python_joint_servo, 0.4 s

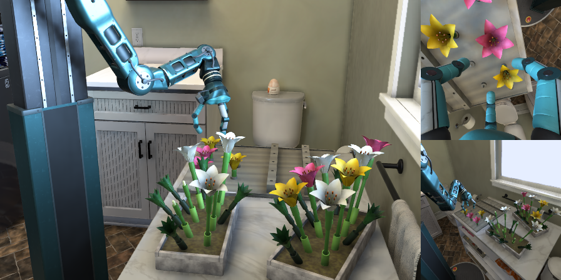R joints -84 24 83 -44 -110 -94, 195 404 140, 2 -2 -100, -96 28 -3, 83, tips 0 -50 153, 43 25 152, -43 25 152. Torso joints 793. Base. Camera 1206 -621 585, -67 67 -32, 71 71 0
arm.servo_j([-1.471, 0.411, 1.445, -0.760, -1.912, -1.635])
arm.gripper.move(0.083)
arm.move_thumb(0.000, -0.050, 0.153)
arm.move_index(0.043, 0.025, 0.152)
arm.move_middle(-0.043, 0.025, 0.152)
torso.move(0.793)
base.move(0.000, 0.000, 0.000)

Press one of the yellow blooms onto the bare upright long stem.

arm.servo_j([-1.575, 0.479, 1.262, -0.711, -1.896, -1.449])
arm.move_index(0.043, 0.025, 0.153)
arm.move_middle(-0.044, 0.025, 0.153)
